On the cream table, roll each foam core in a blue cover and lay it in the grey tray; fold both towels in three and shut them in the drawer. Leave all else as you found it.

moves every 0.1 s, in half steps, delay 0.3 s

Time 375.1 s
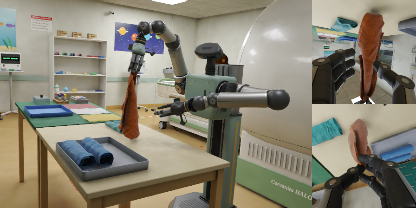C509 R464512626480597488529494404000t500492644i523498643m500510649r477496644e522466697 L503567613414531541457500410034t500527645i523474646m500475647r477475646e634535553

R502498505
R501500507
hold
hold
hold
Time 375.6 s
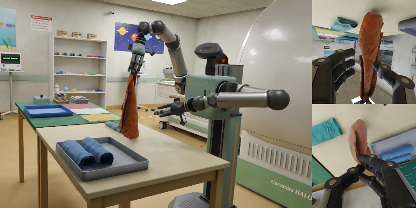C509 R464512626480597488529494405000t500492644i523498643m500510649r477496644e522466697 L503567613414531541457500410034t500527645i523474646m500475647r477475646e634535553

hold
hold
hold
hold
hold
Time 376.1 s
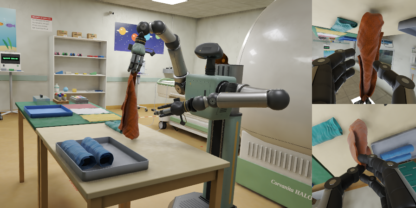C509 R464512626480597488529494405000t500492644i523498643m500510649r477496644e522466698 L503567613414531541457500410034t500527645i523474646m500475647r477475646e634535553

hold
hold
hold
hold
hold
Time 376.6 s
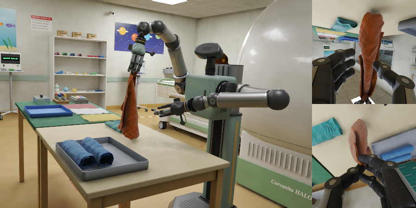C509 R464512627480597488529494405000t500492644i523498643m500510649r477496644e522466698 L503567613414531541457500410034t500527645i523474646m500475647r477475646e634535553

hold
hold
hold
hold
hold
